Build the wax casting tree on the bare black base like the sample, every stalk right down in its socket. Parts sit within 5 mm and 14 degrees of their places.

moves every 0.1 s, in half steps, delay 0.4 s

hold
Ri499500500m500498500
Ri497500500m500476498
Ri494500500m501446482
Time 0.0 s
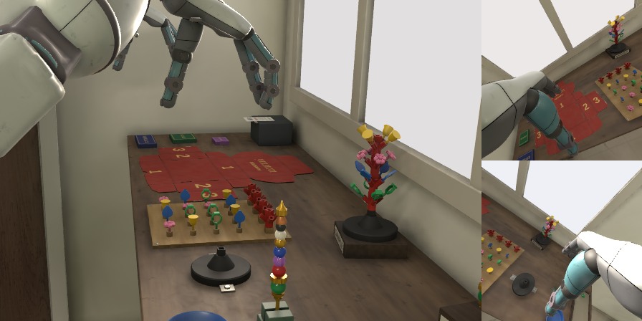C516 R493537472501600500597499524119t521486652i530630654m506630655e430540372 L447543605499600500403499476119t522514652i530370654m506370654e364548678

Ri493500499m502433454
Rm502451448
Rm502478462
hold
Rm501498492
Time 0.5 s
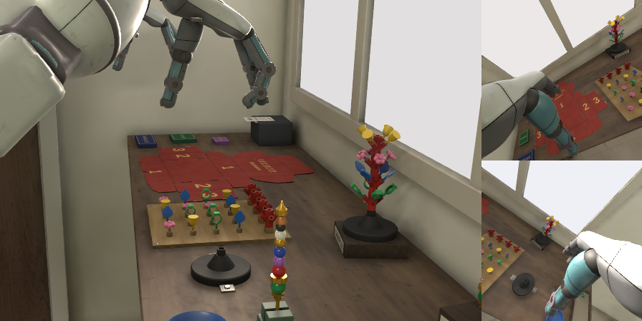C516 R493537472501600500597499524096t521486652i524628653m507576636e430540372 L447543605499600500403499476119t522514652i530370654m506370654e364548678

Ri499499500m500500494
R500494500t500503501i499496500
R500484500t500507501i500493500m500500498
R500484500t500510501i500493499
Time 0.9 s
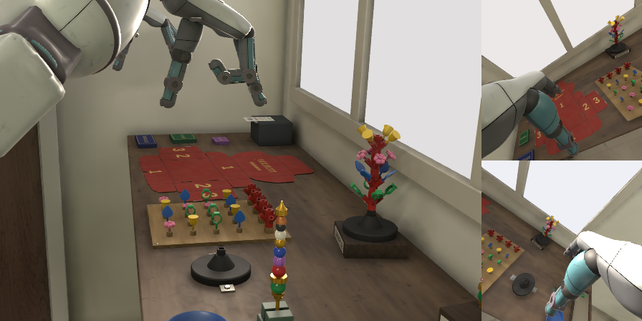C516 R493537472501600500597499524083t521486652i522625654m509554597e430540372 L447543605499600500403499476119t522514652i530370654m506370654e364548678

R500492500t500511501i500493499
Rt500510500i500493499
R500500500t500511500i500492500
Rt500511500i500490500
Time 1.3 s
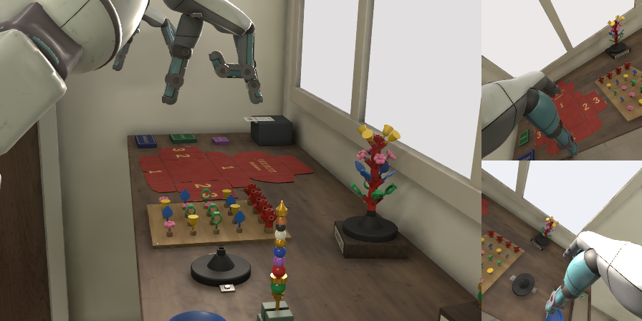C516 R493535472501600500597499524072t522493653i522616655m509554593e431539373 L447543605499600500403499476119t522514652i530370654m506370654e364548678

R500498500t500511500i500489500 L500498500
R500490500t500511500i500489500e504498504 L500490500e506500496
R498480500t500510500i500489500e506494506 L498480500e508498495
R498470500t500510500i501489500e504486506 L498472500e509488493
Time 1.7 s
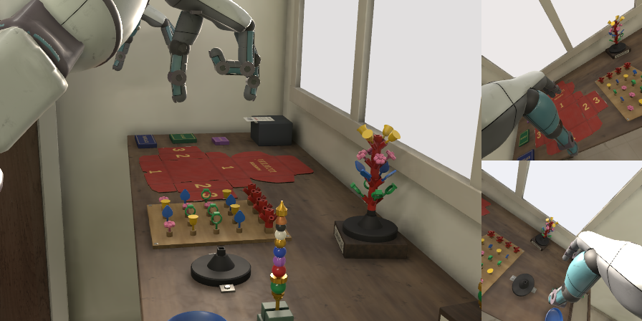C516 R493534472501600500597499524054t522506653i522606655m509554593e431539373 L447543605499600500403499476119t522514652i530370654m506370654e364548678

R498464500t500509500i501489500e504476506 L498464500e509480493
R500454500t500510500i501489500e505470508 L500454500e511472491
R500446500t500510500i501495500e505464510 L500446500e513466491
R500444500500500498500t500510500i501495500e505462510 L500444500e511462491
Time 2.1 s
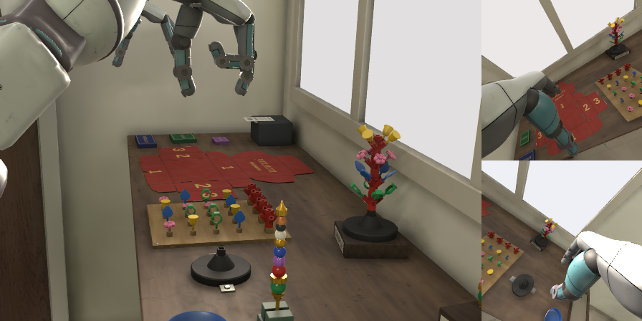C516 R493531472501600500597499524034t522519653i522592655m509554593e432538374 L447539605499600500403499476119t522514652i530370654m506370654e365547677

R500448500t500502499i500496499e501460508 L500448500500500498500e507462492
R500458500t500509497i501487497m500500497e500462504 L500456500e502466494
R500462500t501516496i502481495m500499496e498464504 L500462500e502468496
R500466500t500501501i500503501m500500501e500470504 L500468500e502470494
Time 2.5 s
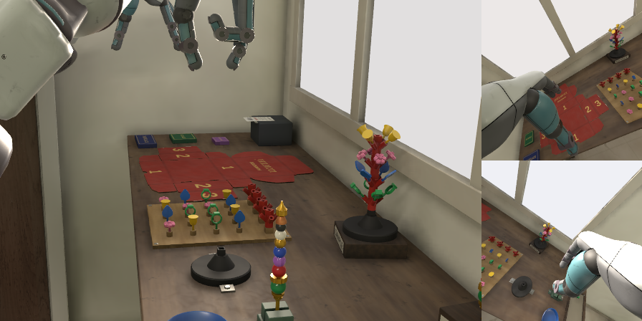C516 R493519472501600500597499524018t522530654i523583655m509554593e433530376 L447528605500600500403499476119t522514652i530370654m506370654e367540675

R500462500t500495502i499507502e500468504 L500464500e502468494
R500460500t500500501i499503501m500501500e498464504 L500460500e502464494
R498458500t499498501i499505501m500500501e498462502 L500458500e502462494
R498462500e498464502 L498462500e500466496
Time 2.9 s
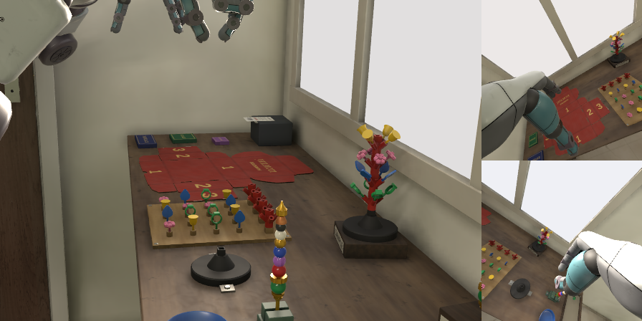C516 R493511472502600500597498524000t522542651i525569652m509554590e433523377 L447520605500600500403500476119t522514652i530370654m506370654e368534674

R500466500e498468502 L500466500e498468496
R500462502t500499500e498464502 L500460500e498464496
R500458502e496460502 L500456500e498462496
R500456500e496458502 L498456500e498460494
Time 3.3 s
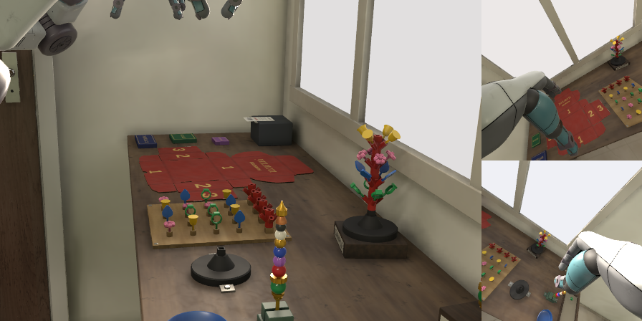C516 R492502472502600500597498524010t521536653i523579654m509554593e433515377 L446511605500600500403500476119t522514652i530370654m506370654e368526673

R498454498e494456500 L498456500e496458494
R498452498e492452499 L500454498e496456496
R500460500e492458499 L500460498e494460496
R500458500500500498500e492458501 L500456500e494460494
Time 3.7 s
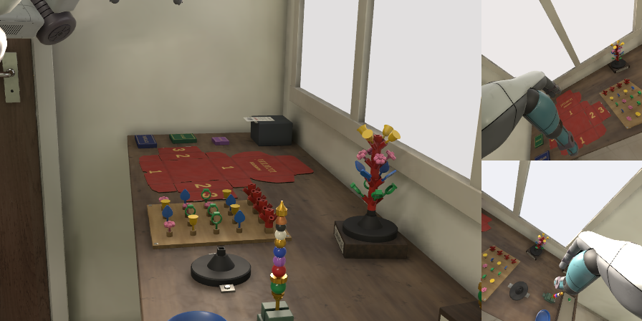C516 R492494472502600500597498524012t521536653i523581655m509554593e432507378 L446503605500600500403500476119t522514652i530370654m506370654e368519672

R500454500e488452499 L500454500e490456493
R500452500e486448499 L500452500e488452493
R500456500e486448499 L498456500e486454493
R500460500e486450501 L500460500e487460491
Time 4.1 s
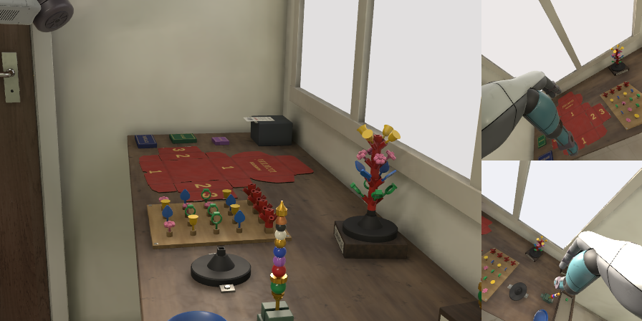C516 R492485472502600500597498524012t521536653i523581655m509554593e431498378 L446493605500600500403500476119t522514652i530370654m506370654e367510671

R502470500500500502500e482454499 L502470500e483464491
R504480500e482460499 L504478502e481468493
R504492502e488478499 Le486486493
R504504502500500502500 L504504500500500502500
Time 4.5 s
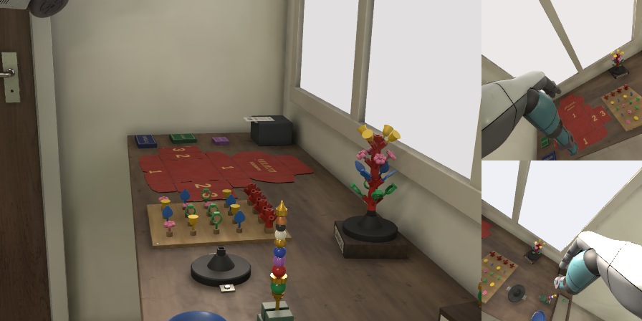C516 R492475472502600500597498524012t521536653i523581655m509554593e428487378 L446484605500600500403500476119t522514652i530370654m506370654e365500669

L504504500
R502500500
hold
hold
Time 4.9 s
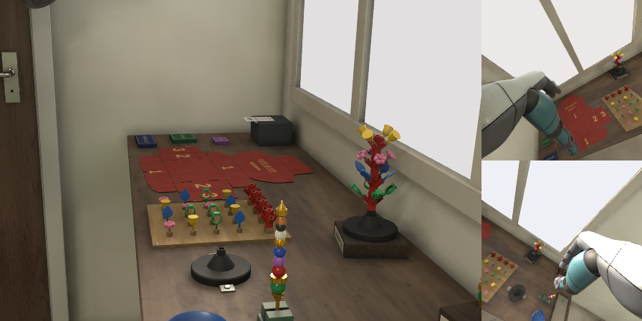C516 R493473472501600500597499524012t521536653i523581655m509554593e425482378 L447482605500600500403499476119t522514652i530370654m506370654e362497668

hold
R500500502
R505508510500502502500
R512520521502504506500
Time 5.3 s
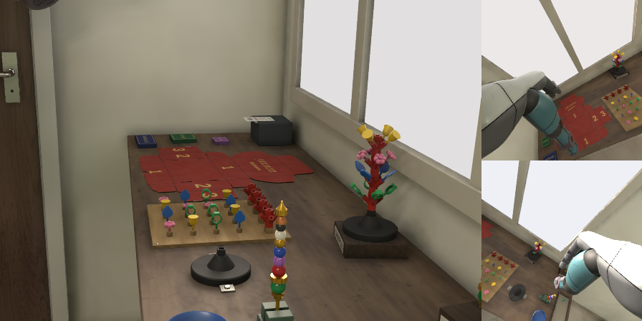C516 R493474472500600500597500524012t521536653i523581655m509554593e426482379 L447482605499600500403499476119t522514652i530370654m506370654e362497668

R518532533501504510500e518500521
R521546546501506512500e522498528
R522556558501508514500e529498538
R523568568501512516500e535502547
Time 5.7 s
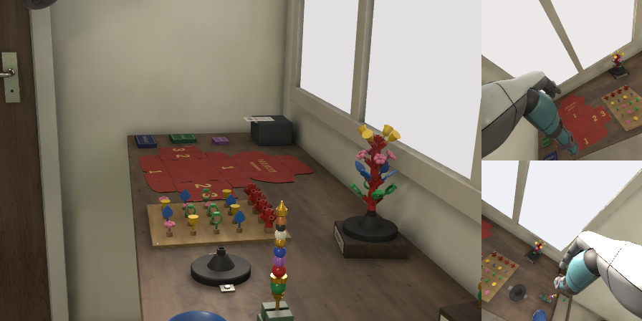C516 R494476474499600500597501523012t521536653i523581655m509554593e427483380 L447482605499600500403499476119t522514652i530370654m506370654e362497668

R524582576499514518500e540502555
R526592582497514518500e541500563
R524602586495516518500e543500569
R519610590493520518500e542500577
